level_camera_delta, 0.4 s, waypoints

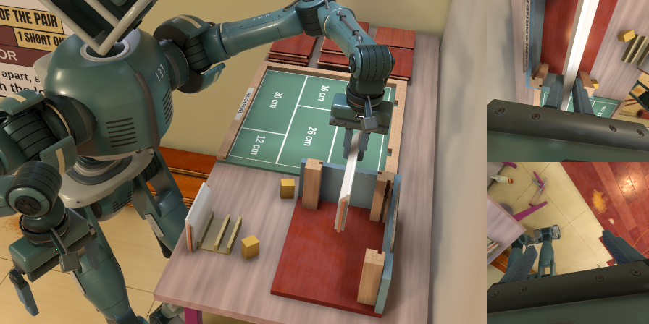R -288 773 610, 0 100 0, -65 0 -76, 110. L 222 757 926, -2 100 0, -96 -2 26, 17. Base. Camera 1012, 0 65 76, 100 0 0

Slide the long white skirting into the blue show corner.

R500500500 L578529485499500499483 B500500500
